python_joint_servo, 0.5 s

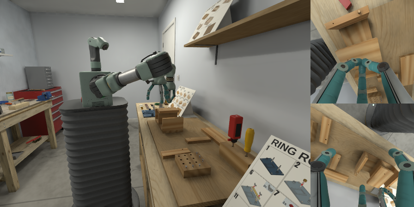R joints 116 50 -92 124 -106 115 137, 383 -218 280, 2 1 -100, 19 98 2, 138, tips 0 -77 147, 66 39 147, -67 39 147. L joints 103 1 -94 69 -112 111 33, 534 -53 218, -1 0 -100, 100 3 -1, 0, tips 0 7 147, 6 -4 147, -7 -4 147. Torso joints 405. Base. Camera 32 -1079 462, 34 91 -22, 94 -35 -1
right.servo_j([2.022, 0.874, -1.609, 2.164, -1.850, 2.015, 2.396])
right.gripper.move(0.138)
right.move_thumb(0.000, -0.077, 0.147)
right.move_index(0.066, 0.039, 0.147)
right.move_middle(-0.067, 0.039, 0.147)
left.servo_j([1.791, 0.020, -1.647, 1.209, -1.963, 1.933, 0.580])
left.gripper.move(0.000)
left.move_thumb(0.000, 0.007, 0.147)
left.move_index(0.006, -0.004, 0.147)
left.move_middle(-0.007, -0.004, 0.147)
torso.move(0.405)
base.move(0.000, 0.000, 0.000)

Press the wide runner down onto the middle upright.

right.servo_j([2.160, 1.038, -1.622, 2.226, -1.816, 2.169, 2.234])
right.gripper.move(0.139)
left.servo_j([1.727, -0.062, -1.679, 1.031, -1.977, 1.877, 0.508])
left.move_thumb(0.000, 0.002, 0.144)
left.move_index(0.001, -0.002, 0.144)
left.move_middle(-0.003, -0.002, 0.145)
